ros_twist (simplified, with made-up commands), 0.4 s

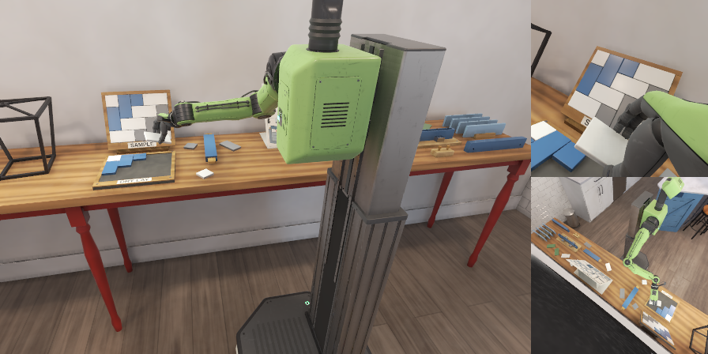R 486 -578 118, 41 -23 -88, 23 -91 34, 45, tips 15 17 124, 24 77 125, 7 77 125, -10 43 55. Base. Camera 314 663 628, -19 -84 -51, -98 20 2

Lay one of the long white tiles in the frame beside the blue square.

twist: {linear: {x: -0.001, y: -0.001, z: -0.064}, angular: {x: 0.00, y: 0.00, z: 0.00}}
gripper: {position: 0.030}
thumb: {thumb_x: 0.000, thumb_y: 0.000, thumb_z: 0.000}
index: {index_x: 0.000, index_y: 0.000, index_z: 0.000}
middle: {middle_x: 0.000, middle_y: 0.000, middle_z: 0.000}
ring: {ring_x: 0.000, ring_y: 0.000, ring_z: 0.000}
cmd_vel: {linear: {x: 0.000, y: 0.000}, angular: {z: 0.000}}
